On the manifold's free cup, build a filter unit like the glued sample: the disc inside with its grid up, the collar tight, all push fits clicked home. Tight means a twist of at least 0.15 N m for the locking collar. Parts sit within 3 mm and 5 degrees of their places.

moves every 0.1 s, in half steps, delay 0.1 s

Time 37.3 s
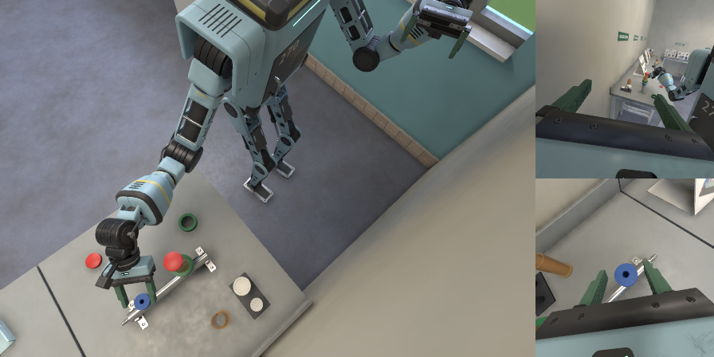C566 R414712252510570430401500486063e433701357 L596631393445507417417509555110e592694455

R508406514500492500503e479480484
R516396515500490500500e474472478
R525394512500488500503e476468471
R539400513500488500500e482470468
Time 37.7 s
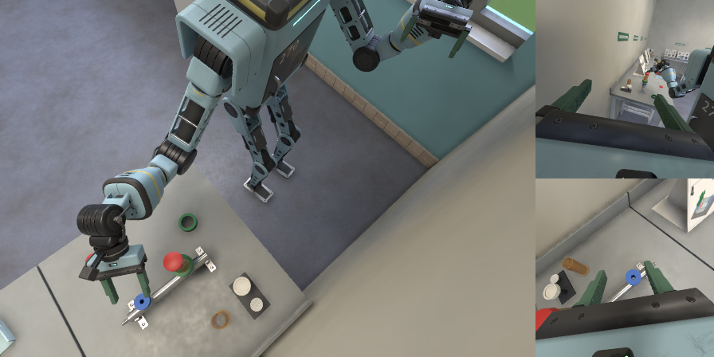C566 R417691255514570430402499479067e429696353 L596631393445507417417509555110e592694455

R555406515500488500503e490472468
R573422520500488500500e485476481
R587442529500486500500e480482496
R596470539501486499500e478494512
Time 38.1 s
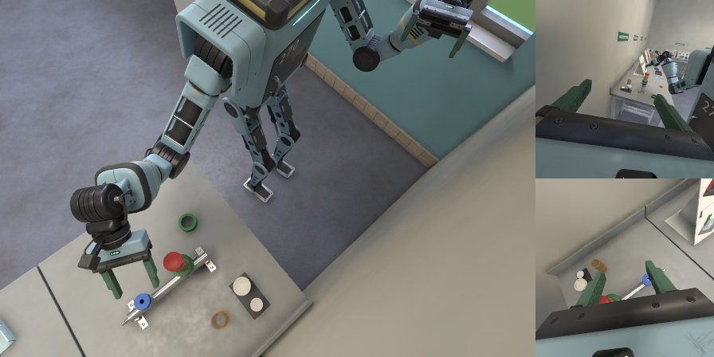C566 R431674259520570432404499471070e425691349 L596631393445507417417509556110e592694455

R600492547501486499500e483504523
R597520552501486499500
R593538551500486500503
R586560543500486500500
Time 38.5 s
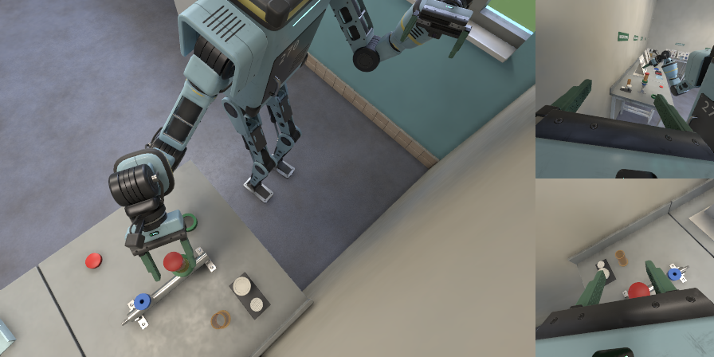C566 R452676270527570434408499462073e425695355 L596631393445507417417509555110e593694455

R578574534500484500500
R569586518501484499500
R561592501501486499500
R553594487500486500500e530528530
